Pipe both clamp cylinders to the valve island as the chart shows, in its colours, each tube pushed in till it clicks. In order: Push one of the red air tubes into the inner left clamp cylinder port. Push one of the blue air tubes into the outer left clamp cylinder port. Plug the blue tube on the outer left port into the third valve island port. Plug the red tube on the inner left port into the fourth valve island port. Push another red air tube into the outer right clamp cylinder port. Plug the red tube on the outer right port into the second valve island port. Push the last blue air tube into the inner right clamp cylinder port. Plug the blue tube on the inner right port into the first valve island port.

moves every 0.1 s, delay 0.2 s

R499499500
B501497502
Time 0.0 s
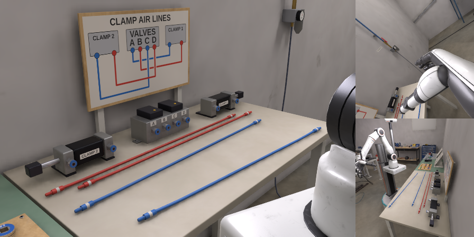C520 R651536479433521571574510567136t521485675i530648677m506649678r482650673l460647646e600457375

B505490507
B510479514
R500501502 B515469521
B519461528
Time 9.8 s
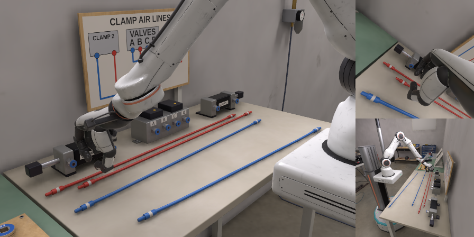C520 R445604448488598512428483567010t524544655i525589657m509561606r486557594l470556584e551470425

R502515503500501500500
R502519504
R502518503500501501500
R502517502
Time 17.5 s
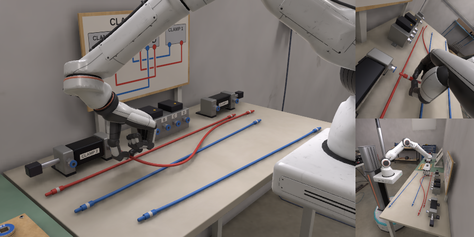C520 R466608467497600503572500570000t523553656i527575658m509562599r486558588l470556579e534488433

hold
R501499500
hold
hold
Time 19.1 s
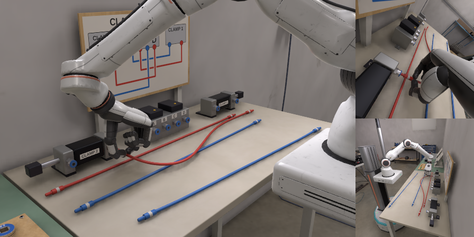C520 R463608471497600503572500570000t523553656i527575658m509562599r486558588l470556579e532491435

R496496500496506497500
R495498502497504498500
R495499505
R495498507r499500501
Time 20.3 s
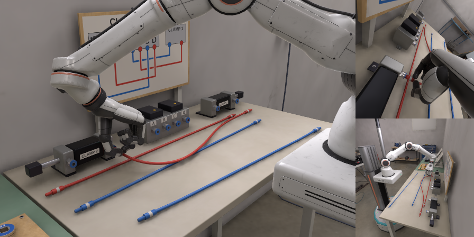C520 R460608473501600499576500565000t517553656i527575657m509562600r486558589l470556580e528497437

Rt508508496i501493496m500500499r500500499
R495498506
R494498507t509509496i502491496l501500499
R493498507
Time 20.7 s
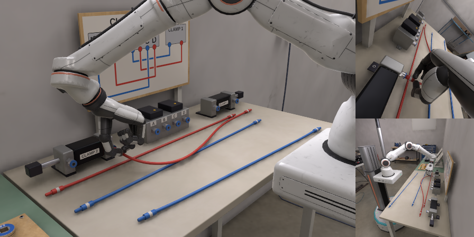C520 R459608473501600499576500565000t516553656i526575657m509562600r486558589l470556580e529497437

R493498508t510510495i502490495m500501499r500501499
hold
Rt511512494i501488493m500500498r500501498l500501499
hold
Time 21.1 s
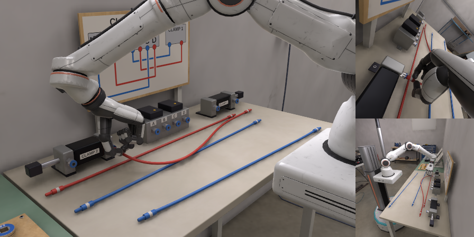C520 R459608474501600499576500565000t514553656i527575658m509562599r486558588l470556579e528498438

hold
Rt512513494i503487493m500500499r500500499l500500499
hold
Rt511514493i502486492m500501498r500500498l501500499
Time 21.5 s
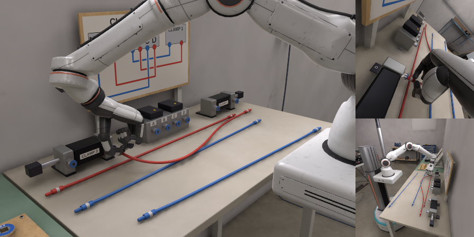C520 R458608474501600499575500566000t514553655i526575658m509562597r486559586l469557578e528498438

R495498505
R494498506t511515492i501485490r500501499l501500499
R494498506
Rt512516492i503484490m500500499r499501499l500501499
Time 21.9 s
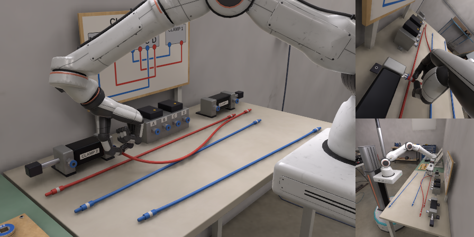C520 R458608475501600499576500565000t514554655i526575658m510563595r486558585l470557577e528499438

R494498507
Rt512517491i501483489m500500499r500501498
hold
R495498505t513518490i504481488m500500499l500500499
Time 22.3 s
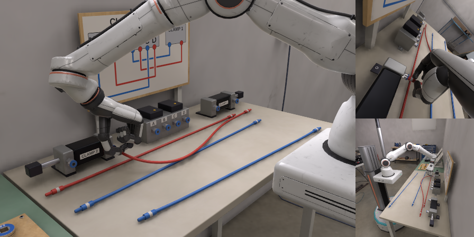C520 R458608475501600499576500565000t513554655i526575658m510563594r486559584l469558576e528499438

R497498503t512514492i502486490m499500500r500499501l501499500
R500499500500500500500t509503497i500498495m499499506r500497504l501498503
R501499499t507493499i499511498m499500507r500499504l500499504
Rt506491500i498514500m500501506r500497506l500499503
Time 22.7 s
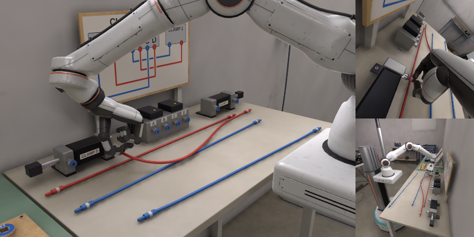C520 R458608475501600500576500565000t514554655i526575658m509563594r486559584l469558576e528499438

R500498502t507490501i498514501m500501505r500498505l500500502
Rt508492501i499506500r500498504l501500502
Rt505498501i500501500r500500503l501500502
Rt502500500m500499502r500501502l500500502
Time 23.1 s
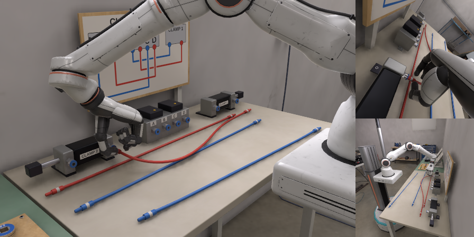C520 R458608475501600499576500565010t522545654i525590656m509563602r486556591l469556580e528498438

R502492499l500500503
R503484497i500499500m500499502r499501501
R504477494500498501500m500500501
R504474490501495503500l501499501
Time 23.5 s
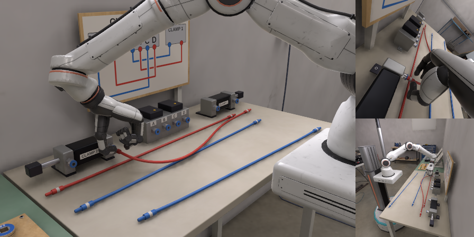C520 R458606474501600499576500565011t525544654i525590657m509562605r486556593l469556583e528498438

R504475488502492506500
R504481488504489508500
R503485488505487510500
R503488487505488510500
